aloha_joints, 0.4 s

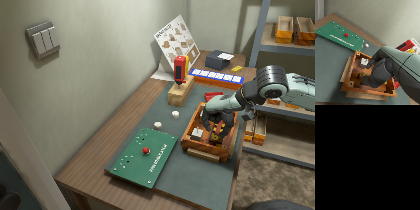R joints -83 -7 119 -23 -82 37, 192 417 113, 0 0 -100, 72 69 1, 18, tips 19 30 149, 20 82 150, 8 52 89, -13 48 79. Torso joints 743. Base. Camera -341 648 649, 80 -5 -60, -10 -99 -6
[-1.457, -0.120, 2.077, -0.400, -1.437, 0.638, 0.16, 0.019, 0.030, 0.149, 0.020, 0.082, 0.150, 0.008, 0.052, 0.089, -0.013, 0.048, 0.079, 0.743, 0.000, 0.000, 0.000]

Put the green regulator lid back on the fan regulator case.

[-1.480, 0.067, 1.948, -0.409, -1.502, 0.634, 0.15, 0.019, 0.030, 0.149, 0.020, 0.082, 0.150, 0.008, 0.053, 0.089, -0.013, 0.049, 0.079, 0.742, 0.000, 0.000, 0.000]
